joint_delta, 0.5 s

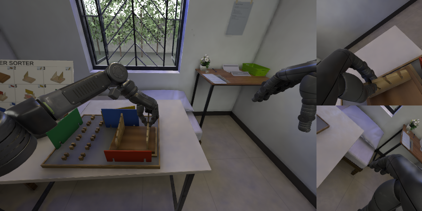R joints 151 73 -86 114 -83 100 -138, 425 -335 277, 0 0 -100, 100 0 0, 96, tips 15 -12 123, 21 106 124, 4 106 125, -13 107 122, -28 104 102. L joints 111 12 -83 55 123 -77 -50, 601 -32 104, -8 -4 -100, 6 100 -4, 0, tips 15 -38 124, 23 -52 126, 9 -53 125, -10 -43 56, -22 -42 51. Torso joints 125. Base. Camera 223 -14 434, 83 -12 -54, -12 -99 3

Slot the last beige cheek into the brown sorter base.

R499499499498499499499500 L486503496512487514498500t505470485i496519491m496513493r500500499l500500499
